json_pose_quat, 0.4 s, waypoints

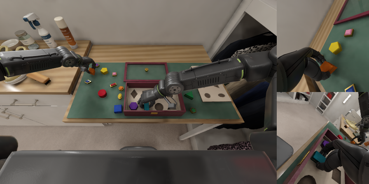R 355 -42 40, -2 -1 -100, 1 100 -1, 24, tips 12 21 105, 20 57 105, 6 57 105, -9 36 47, -18 35 43. L 605 303 52, 6 13 -99, -91 41 0, 29, tips 13 -17 104, 19 -59 105, 5 -59 105, -9 -35 47, -18 -35 43. Base. Head 0 57. Camera 124 1 538, 54 0 -84, 0 -100 0
{"right": {"position": [0.355, -0.042, 0.040], "rotation": [0.011, -0.007, -1.000, 0.006], "gripper": 0.024, "thumb": [0.012, 0.021, 0.105], "index": [0.020, 0.057, 0.105], "middle": [0.006, 0.057, 0.105], "ring": [-0.009, 0.036, 0.047], "little": [-0.018, 0.035, 0.043]}, "left": {"position": [0.605, 0.303, 0.052], "rotation": [0.060, -0.540, 0.839, 0.036], "gripper": 0.029, "thumb": [0.013, -0.017, 0.104], "index": [0.019, -0.059, 0.105], "middle": [0.005, -0.059, 0.105], "ring": [-0.009, -0.035, 0.047], "little": [-0.018, -0.035, 0.043]}, "base": [0.000, 0.000, 0.000], "head": [-0.001, 1.000]}

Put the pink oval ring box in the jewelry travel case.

{"right": {"position": [0.355, -0.043, 0.050], "rotation": [0.010, -0.013, -1.000, 0.006], "gripper": 0.029, "thumb": [0.012, 0.019, 0.105], "index": [0.020, 0.060, 0.105], "middle": [0.006, 0.061, 0.105], "little": [-0.018, 0.034, 0.044]}, "left": {"position": [0.570, 0.244, 0.118], "rotation": [0.063, -0.470, 0.880, 0.031], "gripper": 0.014, "thumb": [0.014, -0.029, 0.102], "index": [0.019, -0.055, 0.104], "middle": [0.005, -0.053, 0.104], "ring": [-0.008, -0.035, 0.047]}}
